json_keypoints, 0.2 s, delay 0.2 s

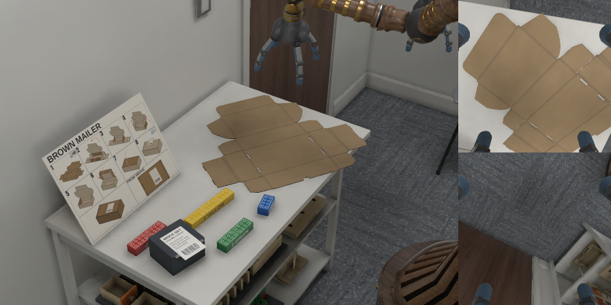R 635 -508 129, 0 0 -100, 0 100 0, 195, tips 0 -110 179, 109 0 179, 0 109 179, -109 0 179. L 743 180 246, 13 -6 -99, -39 -92 0, 195, tips 0 110 179, 110 0 179, 0 -110 179, -110 0 179. Base. Camera -700 1735 1445, 60 -53 -60, -67 -74 -1
{"right": {"points": [635.1, -508.1, 248.5, 634.8, -615.6, 128.4, 634.9, -400.2, 128.7], "thumb": [0.0, -109.6, 178.9], "index": [109.4, 0.0, 179.0], "middle": [0.0, 109.4, 179.0], "ring": [-109.4, 0.0, 179.0]}, "left": {"points": [727.7, 186.6, 364.6, 700.5, 80.9, 245.9, 785.2, 279.0, 245.6], "thumb": [0.0, 109.7, 178.8], "index": [109.8, 0.0, 178.8], "middle": [0.0, -109.8, 178.8], "ring": [-109.8, 0.0, 178.8]}, "base": [0.0, 0.0, 0.000]}

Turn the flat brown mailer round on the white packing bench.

{"right": {"points": [635.1, -508.0, 248.4, 634.8, -615.6, 128.3, 634.8, -400.2, 128.5]}, "left": {"points": [770.0, 207.0, 384.7, 725.2, 114.2, 260.6, 866.3, 276.2, 275.5]}}
